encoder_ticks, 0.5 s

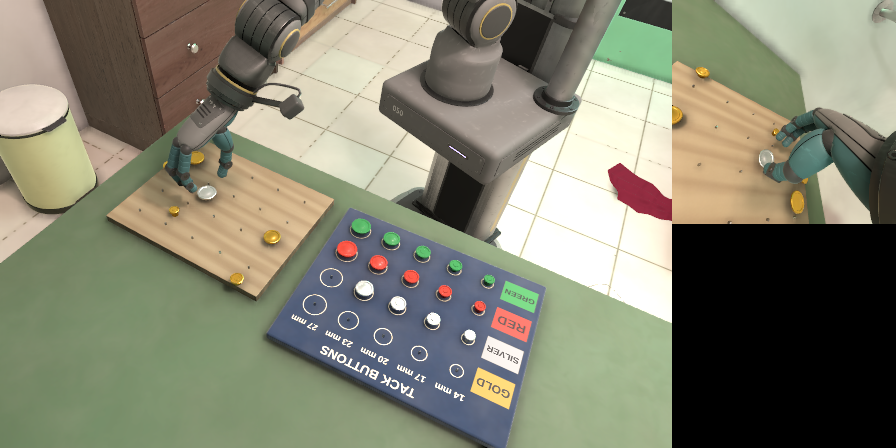R joints 18 34 24 84 -35 29 30, 632 -4 55, 3 0 -100, 99 -13 3, 34, tips 12 16 104, 20 63 106, 6 62 106. Torso joints 449. Base. Camera 863 470 553, -48 -45 -75, -74 66 7
2254,2432,2324,3005,1654,2379,2393,34,12,16,104,20,63,106,6,62,106,449,0,0,2048

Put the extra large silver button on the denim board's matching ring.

2235,2439,2297,3007,1638,2370,2427,34,12,16,104,20,63,106,6,63,106,449,0,0,2048
